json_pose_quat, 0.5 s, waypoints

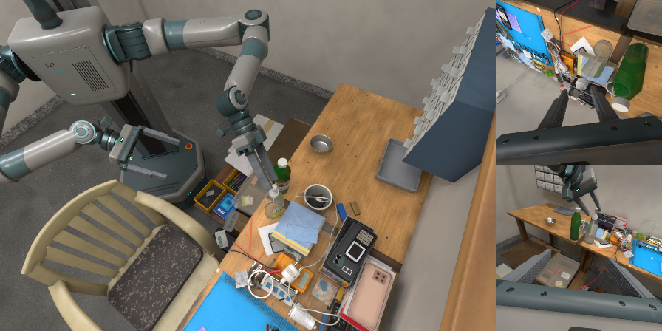R 499 290 204, 31 85 -42, 94 -34 0, 128. L 663 594 210, 70 26 -66, -69 47 -55, 52. Camera 998 509 884, -51 4 -86, 20 98 -7
{"right": {"position": [0.499, 0.290, 0.204], "rotation": [0.308, -0.691, -0.483, -0.441], "gripper": 0.128}, "left": {"position": [0.663, 0.594, 0.210], "rotation": [0.400, -0.508, 0.757, -0.097], "gripper": 0.052}}

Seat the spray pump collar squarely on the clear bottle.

{"right": {"position": [0.499, 0.290, 0.203]}, "left": {"position": [0.658, 0.592, 0.222], "rotation": [0.196, -0.872, 0.404, -0.195]}}
